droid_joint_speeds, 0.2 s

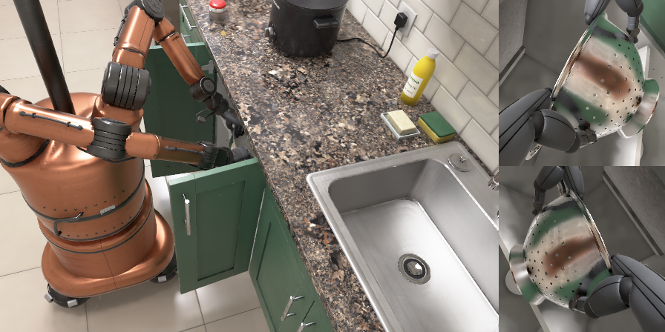R joints -55 107 34 56 6 3 -71, 107 504 662, -5 27 -96, -30 92 27, 0, tips 6 28 104, 17 35 102, 4 39 104, -10 45 102. L joints -11 -76 -115 127 -17 -16 -85, -27 537 662, 8 19 -98, -60 -77 -20, 0, tips 8 -27 105, 17 -35 102, 5 -39 103, -10 -47 102. Torso joints 15. Camera 934 151 1735, -58 27 -77, 32 94 9

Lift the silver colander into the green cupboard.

[0.00, 0.19, 0.11, -0.21, -0.09, 0.05, -0.10, 1.00, 0.000, 0.000, 0.000, 0.000, 0.000, 0.000, 0.000, 0.000, 0.000, 0.000, 0.000, 0.000, -0.03, -0.20, -0.03, -0.14, -0.14, 0.05, -0.05, 1.00, 0.000, 0.000, 0.000, 0.000, 0.000, 0.000, 0.000, 0.000, 0.000, 0.000, 0.000, 0.000, 0.000]
